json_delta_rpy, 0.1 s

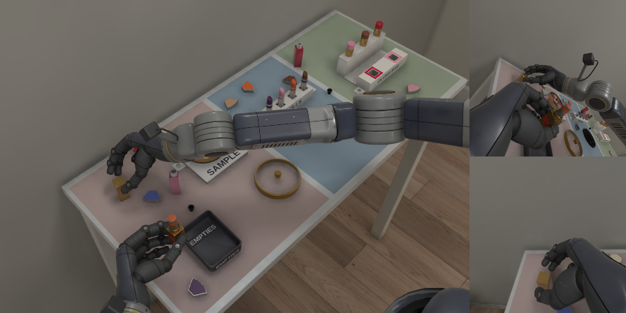R 673 155 837, 18 65 -73, 96 -28 -1, 36, tips 15 21 125, 24 72 125, 6 72 125, -10 40 66, -21 40 59. L 474 194 898, -4 -99 -13, -100 3 6, 16, tips 17 -31 124, 20 -62 125, 4 -62 125, -12 -57 122, -28 -59 109. Base. Camera 139 414 1581, 42 -47 -78, -74 -67 -1

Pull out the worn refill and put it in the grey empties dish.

{"right": {"position": {"x": -2.4, "y": 0.4, "z": 18.0}, "rotation": {"roll": -0.5, "pitch": 0.1, "yaw": 0.5}}, "left": {"grip": 0.02}}
